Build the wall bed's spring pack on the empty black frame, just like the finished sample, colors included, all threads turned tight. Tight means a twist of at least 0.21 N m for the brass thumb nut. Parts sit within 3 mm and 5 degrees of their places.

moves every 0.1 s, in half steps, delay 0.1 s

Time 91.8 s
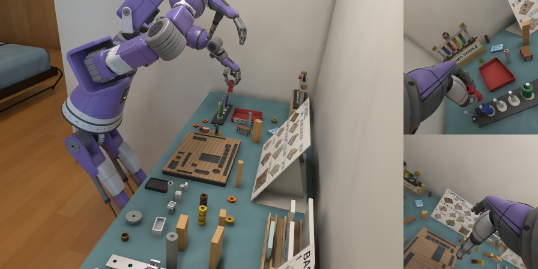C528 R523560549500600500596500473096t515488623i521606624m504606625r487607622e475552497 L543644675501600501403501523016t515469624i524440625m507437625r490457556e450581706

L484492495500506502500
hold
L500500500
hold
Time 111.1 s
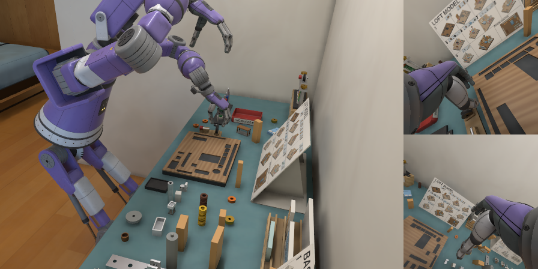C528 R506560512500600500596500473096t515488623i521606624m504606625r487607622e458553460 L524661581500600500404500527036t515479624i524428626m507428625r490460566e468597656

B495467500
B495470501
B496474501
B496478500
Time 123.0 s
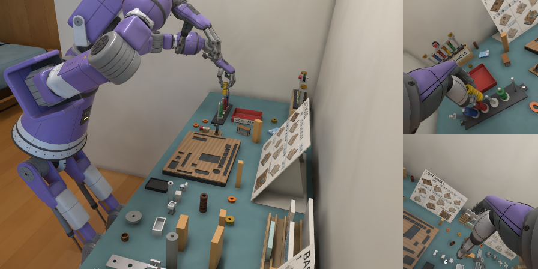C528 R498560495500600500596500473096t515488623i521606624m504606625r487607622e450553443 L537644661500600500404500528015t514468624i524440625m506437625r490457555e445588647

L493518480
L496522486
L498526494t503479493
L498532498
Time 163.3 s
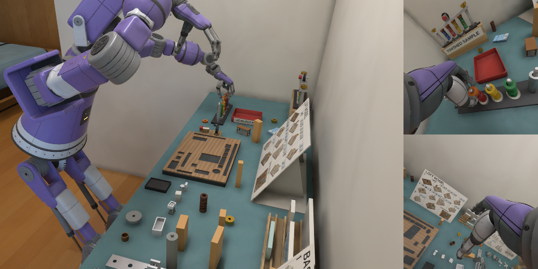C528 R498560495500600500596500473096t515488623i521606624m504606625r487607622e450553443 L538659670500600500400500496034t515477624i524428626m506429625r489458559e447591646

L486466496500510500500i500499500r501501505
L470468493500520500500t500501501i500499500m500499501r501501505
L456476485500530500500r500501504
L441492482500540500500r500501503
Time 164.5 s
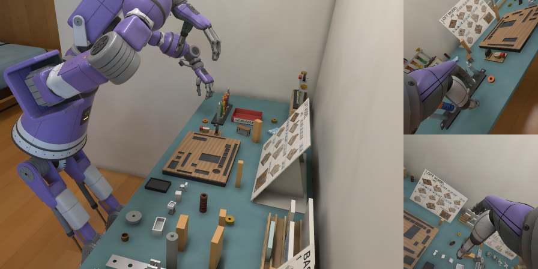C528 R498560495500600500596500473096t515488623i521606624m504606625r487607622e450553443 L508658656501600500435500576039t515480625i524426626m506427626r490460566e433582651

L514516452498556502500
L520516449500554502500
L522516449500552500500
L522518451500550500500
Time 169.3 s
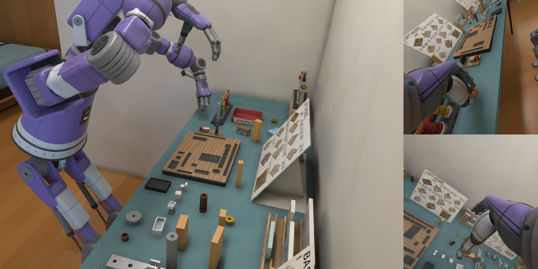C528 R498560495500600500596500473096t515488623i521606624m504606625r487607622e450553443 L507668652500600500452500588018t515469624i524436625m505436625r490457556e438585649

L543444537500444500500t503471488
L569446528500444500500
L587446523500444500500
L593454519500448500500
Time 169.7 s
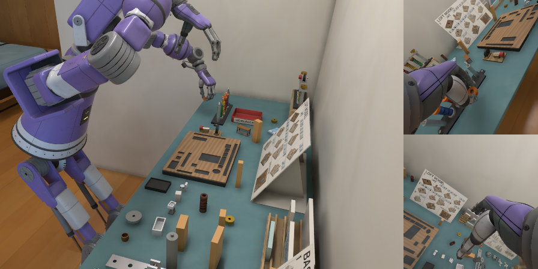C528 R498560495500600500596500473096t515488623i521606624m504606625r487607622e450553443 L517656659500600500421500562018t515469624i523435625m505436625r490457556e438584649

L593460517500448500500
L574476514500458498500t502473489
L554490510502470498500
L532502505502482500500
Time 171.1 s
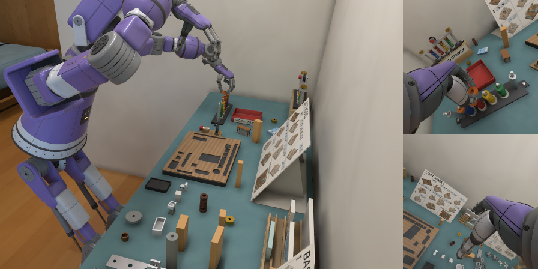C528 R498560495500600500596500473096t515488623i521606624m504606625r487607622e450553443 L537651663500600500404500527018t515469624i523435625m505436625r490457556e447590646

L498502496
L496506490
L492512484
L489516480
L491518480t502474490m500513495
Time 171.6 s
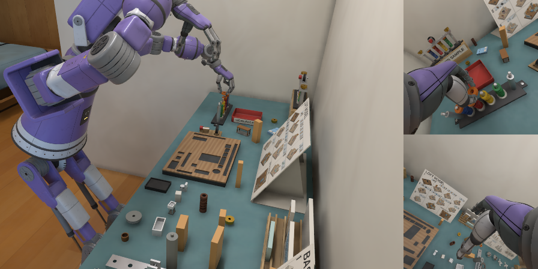C528 R498560495500600500596500473096t515488623i521606624m504606625r487607622e450553443 L536652661500600500404500527018t515469624i523435625m505436625r490457556e445589647

L494520486
L498522494
L500524498
L502522500
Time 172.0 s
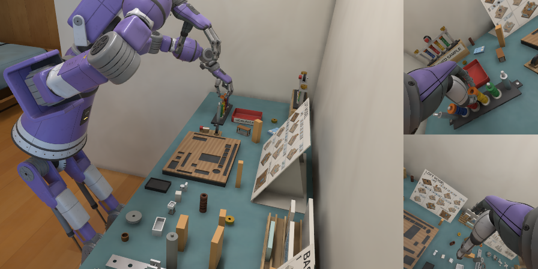C528 R498560495500600500596500473096t515488623i521606624m504606625r487607622e450552443 L535657658500600500404500527018t515469624i523435625m505436625r490457556e445589647

L498524500500502500500
L498516500
L498510500
Lt502475490i498514495
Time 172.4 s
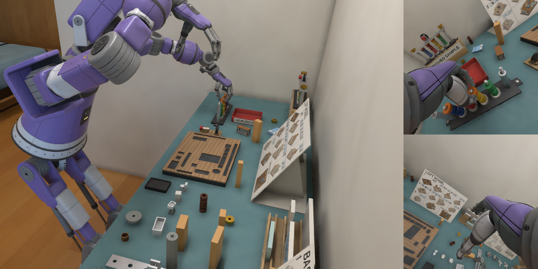C528 R498560495500600500596500473096t515488623i521606624m504606625r487607622e450553443 L535660658500600500404500527018t515468624i523435625m505436625r490457556e446590647

hold
hold
Lt501487496i499507498m501507497
L500500500500502500500t501500500i499500500m500501500
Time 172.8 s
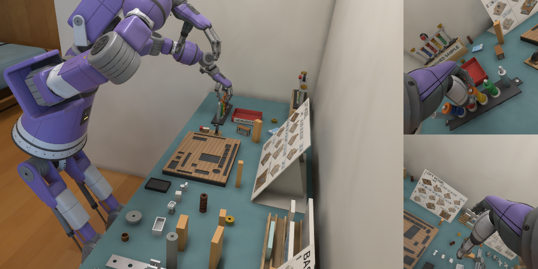C528 R498560495500600500596500473096t515488623i521606624m504606625r487607622e450553443 L535661658500600500404500527018t514468624i524436625m505435625r490457556e446590647

Lt500501500i500499500m500499500
Lt500502500i500499500m499499500
Lt500502500i500498500m500498500
L500500500500498500500t500500499i499500500m500500499
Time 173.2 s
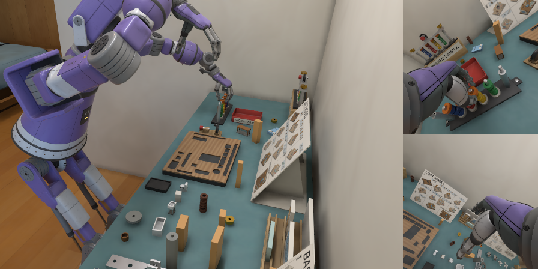C528 R498560495500600500596500473096t515488623i521606624m504606625r487607622e450553443 L535661658500600500404500528023t514471624i524433625m505433625r490457556e446591647

L500492500t500506500i499494500m500495500r500501502
L500482500t501512500i500488500m501488499r500501505
L500466500t501514501i500486500m501485500r500502506
L500454500i500492500m501492500r500502506
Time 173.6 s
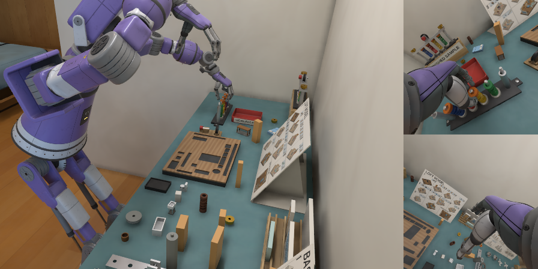C528 R498560495500600500596500473096t515488623i521606624m504606625r487607622e450553443 L535658658500600500404500527039t515478624i523425625m505425625r490458559e445589647

L500448502i500498500r500501505
L500452500
L500462500r500500502
L500474500i500501500
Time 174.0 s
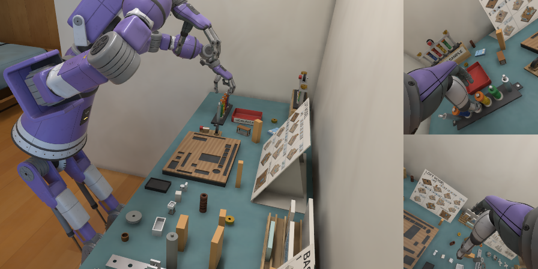C528 R498560495500600500596500473096t515488623i521606624m504606625r487607622e450552443 L535648659500600500404500527051t515486624i523420625m506420625r490460565e443586648

L500488500r500500501
L500496500
hold
hold
hold
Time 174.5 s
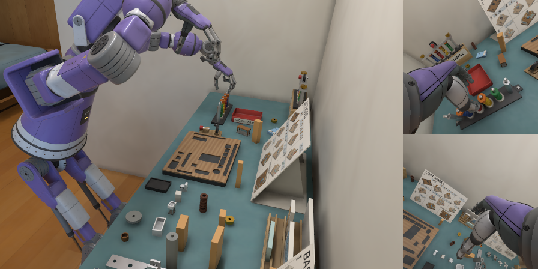C528 R498560495500600500596500473096t515488623i521606624m504606625r487607622e450553443 L535646658500600500404500527051t515486624i523421625m506420625r490460566e443586648

B500498500
B501495500
B502492500
B503488500
B503485500
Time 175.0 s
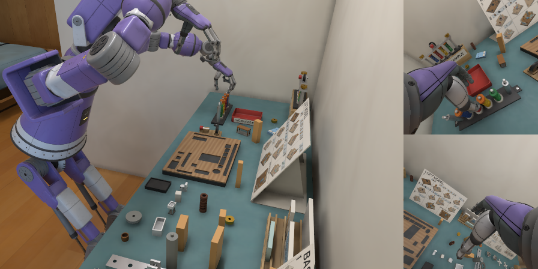C528 R498560492500600500596500473096t515488623i521606624m504606625r487607622e450553440 L535646655500600500404500527051t515486624i523421625m506420625r490460566e442586645

B504481500
B504478500
B505475500
B506473500
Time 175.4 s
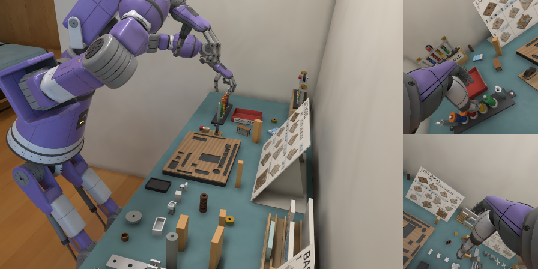C528 R497560484500600500596500473096t515488623i521606624m504606625r487607622e449553431 L534646648500600500404500527051t515486624i523421625m506420625r490460566e442586636

B506469500
B506467499
B507466499
B508464500
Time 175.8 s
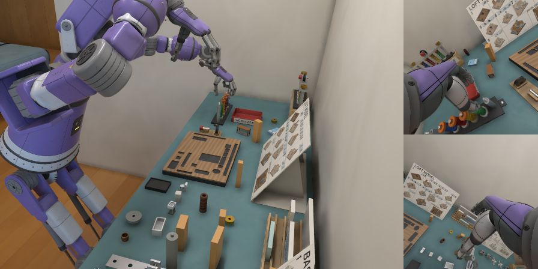C528 R496560470500600500596500473096t515488623i521606624m504606625r487607622e448553417 L533646634500600500404500528051t515486624i523421625m506420625r490460566e441586622

B508462500
B508461500
B508461500
B508460500
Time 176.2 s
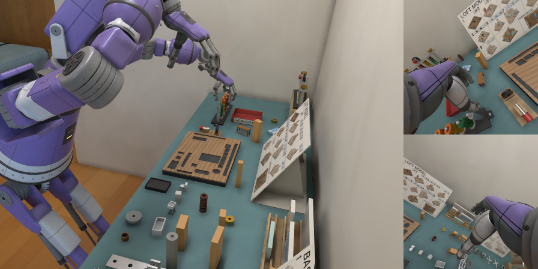C528 R495560454500600500596500473096t515488623i521606624m504606625r487607622e447553400 L532646618500600500404500528051t515486624i523421625m506420625r490460566e440586605

B508460500
B508460500
B508460500
B508461499
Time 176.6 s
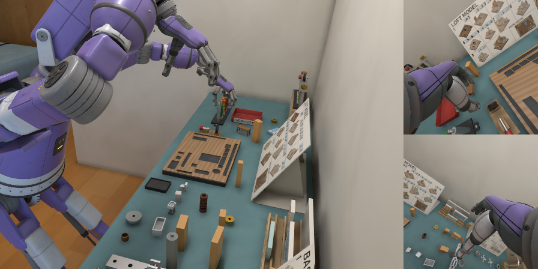C528 R494560437500600500596500473096t515488623i521606624m504606625r487607622e446553383 L531646600500600500404500528051t515486624i523421625m506420625r490460566e438586588

B508462499
B508462500
B507465500
B507467500
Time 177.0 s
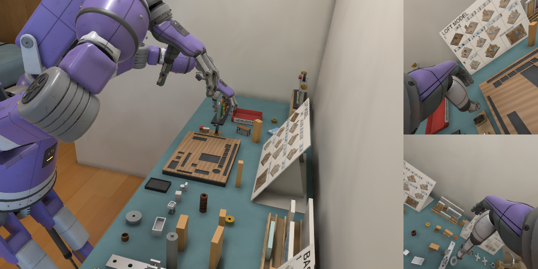C528 R493560418500600500596500473096t515488623i521606624m504606625r487607622e445553367 L530646582500600500404500528051t515486624i523421625m506420625r490460566e437586572

B506469500
B506471500
B505474500
B505477500
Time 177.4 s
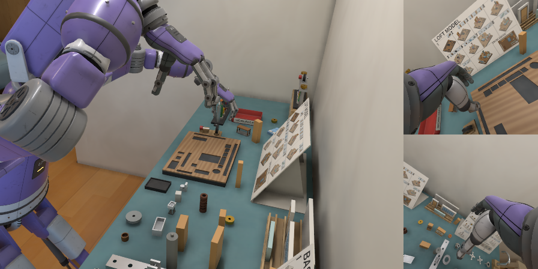C528 R492560407500600500596500473096t515488623i521606624m504606625r487607622e444553354 L529646571500600500404500528051t515486624i523421625m506420625r490460566e437586560

B504480500
B503484500
B502487500
B502491500
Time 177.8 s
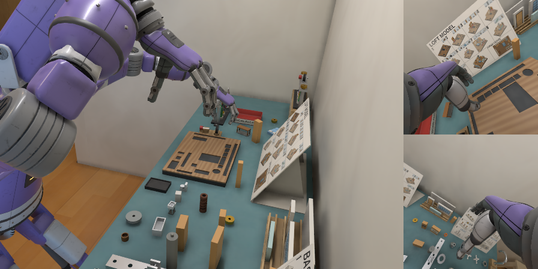C528 R491560399500600500596500473096t515488623i521606624m504606625r487607622e443553347 L528646563500600500404500528051t515486624i523421625m506420625r490460566e436586552

B502494500
hold
hold
hold
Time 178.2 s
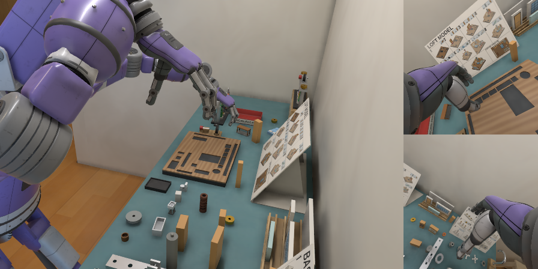C528 R491560397500600500596500473096t515488623i521606624m504606625r487607622e443553345 L529646561500600500404500528051t515486624i523421625m506420625r490460566e436586551

hold
hold
hold
L500500488500498500500
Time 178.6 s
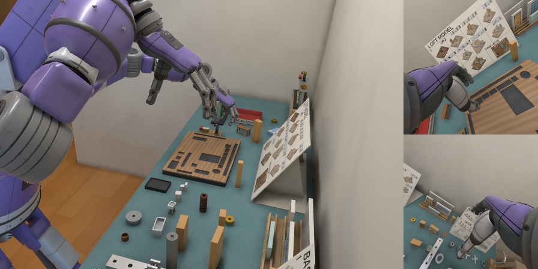C528 R491560397500600500596500473096t515488623i521606624m504606625r487607622e443553346 L528646561500600500404500528051t515486624i523421625m506420625r490460566e436586551

L497500472500496500500
L494500446500492500500
L494498422500490500500
L491498396500486500500
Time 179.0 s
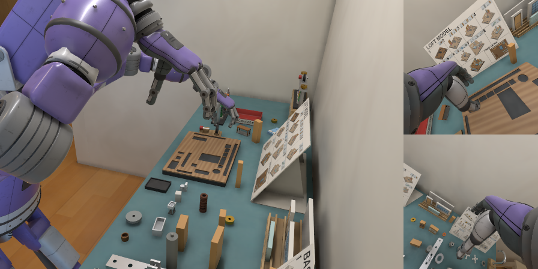C528 R491560397500600500596500473096t515488623i521606624m504606625r487607622e443553346 L528646551500600500403500523051t515486624i523421625m506420625r490460566e433583552

L490498380500484500500
L490498372498482500500
L490498370498482500500
L490498372498482500500
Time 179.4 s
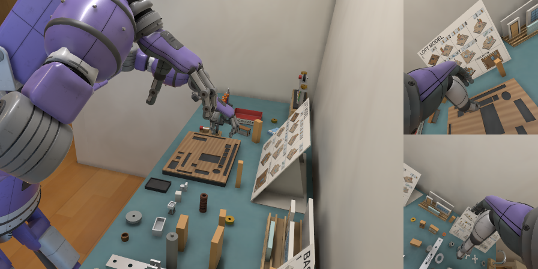C528 R491560397500600500596500473096t515488623i521606624m504606625r487607622e443552346 L526646528500600500401500512051t515486624i523421625m506420625r490460566e432582552

L490496370500482500500
L492496372500482500500
L492498372500482500500
L490500372498482500500e573566458
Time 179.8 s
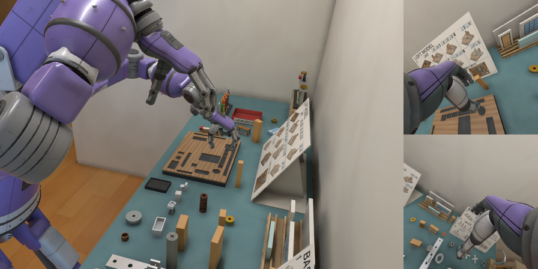C528 R491560397500600500596500473096t515488623i521606624m504606625r487607622e443552346 L524645501500600500400500500051t515486624i523421625m506420625r490460566e443592548

L490498370498482500500
L490496368500482500500
L490500372502484502500
L488500372500484502500e587556397
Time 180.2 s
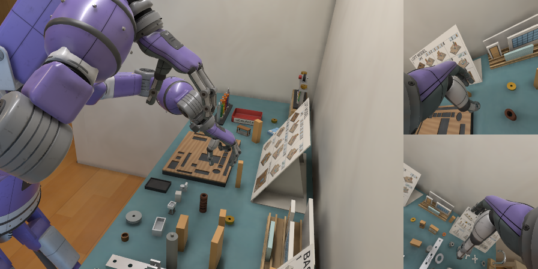C528 R491560397500600500596500473096t515488623i521606624m504606625r487607622e443552346 L522644474501600500401501486051t515486624i523421625m506420625r490460566e461607533

L490498374500482500500e578544387
L490498370500482500500e572536376
L490498370502482500500e562528368
L488500372502484500500e552520366
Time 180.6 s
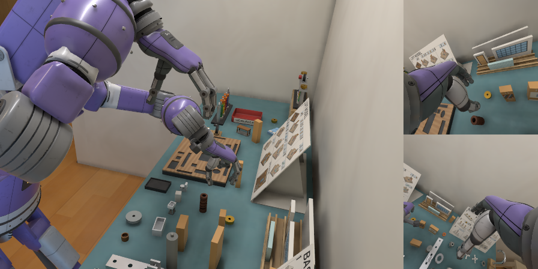C528 R491560397500600500596500473096t515488623i521606624m504606625r487607622e443552346 L521644447500600499404500474051t515486624i523421625m506420625r490460566e476615508

L488498372500484500500e546492370
L488498372500484500500e540460377
L490498374500484500500e532438377
L490502378500484500500e520440379
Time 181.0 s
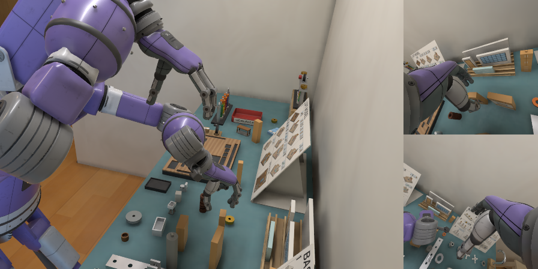C528 R491559397500600500596500473096t515488623i521606624m504606625r487607622e443552346 L518644420500600500407500462051t515486624i523421625m506420625r490460566e485608480

L490506388498484500500e508444388
L491512412498488500500e499452408
L494516436498492498500e494464432
L497518462e495484460
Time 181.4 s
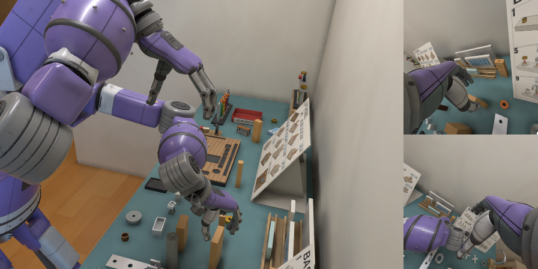C528 R491560397500600500596500473096t515488623i521606624m504606625r487607622e443552346 L517646399500600500412500453051t515486624i523421625m506420625r490460566e486598460

L499516484500498500500
hold
L500502500
hold
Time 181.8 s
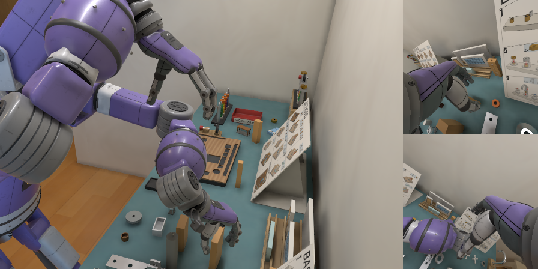C528 R491560397500600500596500473096t515488623i521606624m504606625r487607622e443553346 L517648395500600500413501451051t515486624i523421625m506420625r490460566e485598458

hold
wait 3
L500510496500494500500t500495500i500505500m500505500
L502524492500488500500
L501546484500480500500t500495500i500505500m500505500
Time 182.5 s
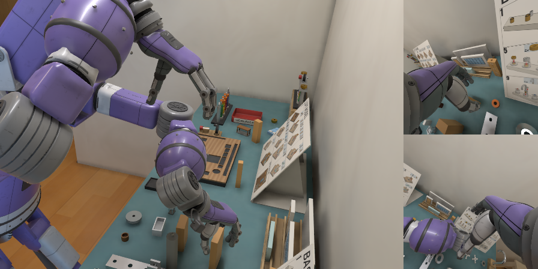C528 R491560397500600500596500473096t515488623i521606624m504606625r487607622e443553346 L517650395500600500414500449047t515484624i523423625m506422625r490460566e484600456

L501562478500474500500t500496500i500502500m500502500
L501570478500472500500t501486497i500507499m500506498r500500498
L501566482498476500500t500497500i500502500m500502500r500500499
L500550488498484500500t500502500i500499500m500500501r500500501
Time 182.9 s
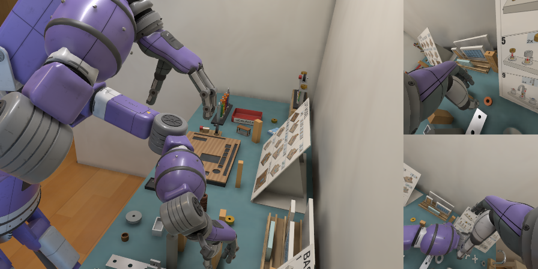C528 R491560397500600500596500473096t515488623i521606624m504606625r487607622e443553346 L517662391500600500425500434031t516474623i523429625m506428624r490460565e479607445

L500532494500492498500t499507501r500500501
L500514498
hold
L500500500
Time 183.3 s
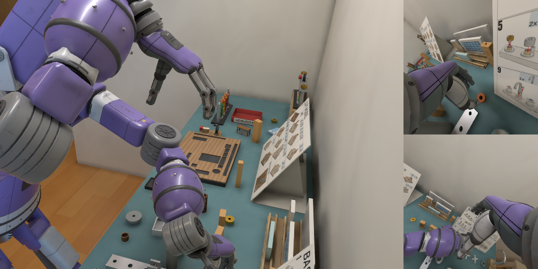C528 R491560397500600500596500473096t515488623i521606624m504606625r487607622e443553346 L517668390500600500428500430039t515480624i523426625m506427626r490460566e477609443

hold
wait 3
L502508500
L502520500
L500536500e492510494
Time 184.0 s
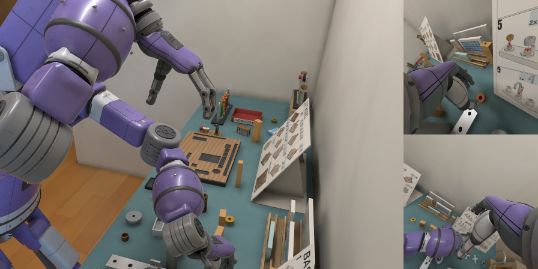C528 R491560397500600500596500473096t515488623i521606624m504606625r487607622e443553346 L517671390500600500428500430039t515480624i523426625m506427626r490460566e476610443

L500544500
L500546500
L500542500
L500530500
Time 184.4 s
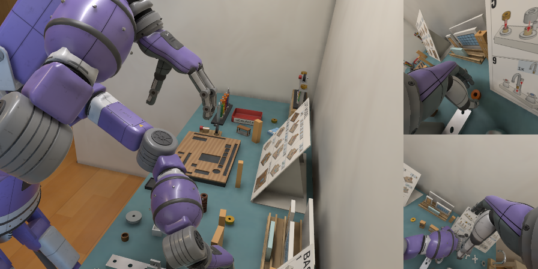C528 R491560397500600500596500473096t515488623i521606624m504606625r487607622e443553346 L517680390500600500428500430039t515480624i523426625m506427626r490460566e474614441

L500516500
L500508500
hold
hold
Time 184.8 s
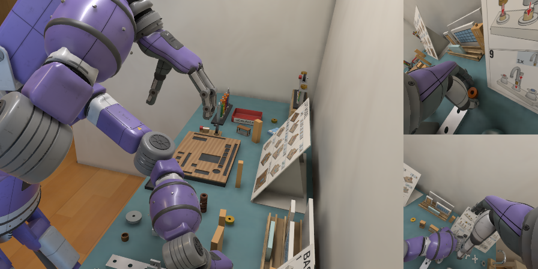C528 R491560397500600500596500473096t515488623i521606624m504606625r487607622e443552346 L517682389500600500428500430039t515480624i523426625m506427626r490460566e473615440

hold
L500500500500502500500t500495500i500505500m500506499
Lt500489500i500511500m500512499
Lt500489500i500511500m500511500
L500500500500498500500t501490498i500504499m500504499r500500499
Lt502477492i499509497m500509496r500500497
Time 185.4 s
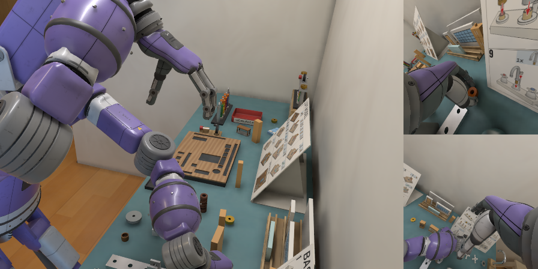C528 R491560397500600500596500473096t515488623i521606624m504606625r487607622e443552346 L517682389500600500428500431022t515472625i524435626m506436626r490460566e473615440

L500500500t504464483i498516493m499516491
Lt504464483i497519493m499518491r500500497
Lt505464483i497522492m499520491r500500497
hold
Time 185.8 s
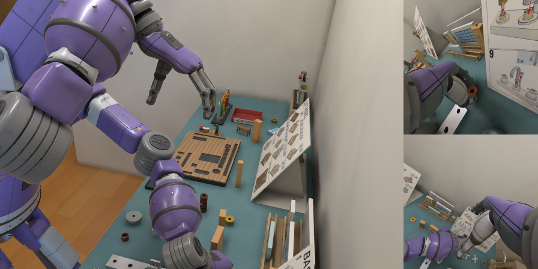C528 R491560397500600500596500473096t515488623i521606624m504606625r487607622e443553346 L517682390500600500428500430017t515467623i524434625m504437624r490460563e473615440

Lt504465483m501517492r500500497
L500498500t503469486i496520493m502514494r500499497
L500490500t502473489i496517495m502511495
L500478500t501476490i496515495m502510495r500499497
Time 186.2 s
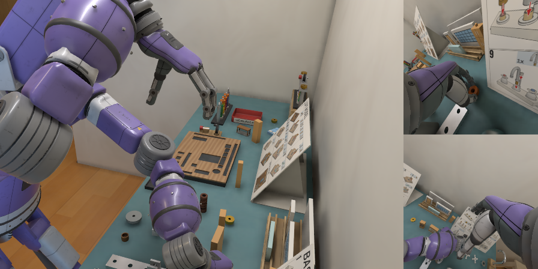C528 R491560397500600500596500473096t515488623i521606624m504606625r487607622e443553346 L517681390500600500428500430016t516468623i524434625m505439624r490459558e473615440

L500460500t500479492m501509496r500499498
L500442500t499481493i498514495m501508496
L500422500t500483494m500506497r500499499e522460513
L500412502t501483494i498513496r500499499e522452513
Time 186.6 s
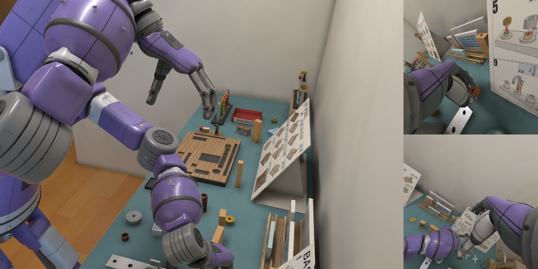C528 R491560397500600500596500473096t515488623i521606624m504606625r487607622e443553346 L517672389500600500428500430017t515468623i524434625m506439624r490458556e477609443

L500408500t502482494e520442509
L500408502t503479492i497513496m500507497e520436507
L500414514t504476490i497515495m500509496e523432519
L501428530t504475490i498516495e523432535
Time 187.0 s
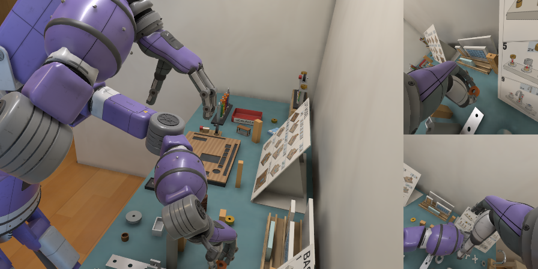C528 R491560397500600500596500473096t515488623i521606624m504606625r487607622e443553346 L517652390501600500428500430017t514468623i524434625m506439624r490457556e481597446

L502450558t504473489i498517494m500510496e528434557
L501470584t504473489i497518494e529434583
L501492608e525442603
L502504626t504475490i497517494e518446620
